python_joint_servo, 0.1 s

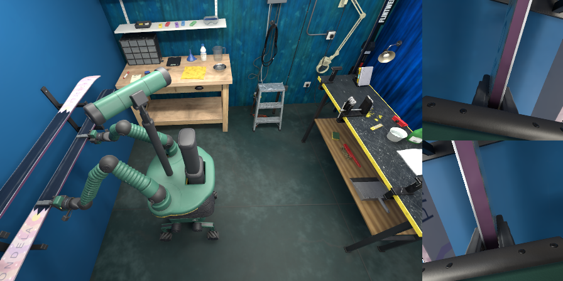R joints -28 36 -43 116 -10 -58 118, 709 -251 146, 100 -1 0, 0 -1 -100, 17. L joints -25 36 -40 114 -12 -58 118, 716 248 146, 100 -2 0, 0 0 100, 14. Torso joints 521. Base. Camera -303 685 1176, 3 -64 -77, -100 1 -5
right.servo_j([-0.483, 0.622, -0.750, 2.031, -0.167, -1.020, 2.067])
right.gripper.move(0.017)
left.servo_j([-0.431, 0.622, -0.700, 1.997, -0.203, -1.015, 2.067])
left.gripper.move(0.014)
torso.move(0.521)
base.move(0.000, 0.000, 0.000)

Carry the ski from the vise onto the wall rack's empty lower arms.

right.servo_j([-0.433, 0.776, -0.712, 1.873, -0.107, -0.999, 2.105])
right.gripper.move(0.000)
left.servo_j([-0.388, 0.775, -0.672, 1.837, -0.153, -0.996, 2.114])
left.gripper.move(0.000)
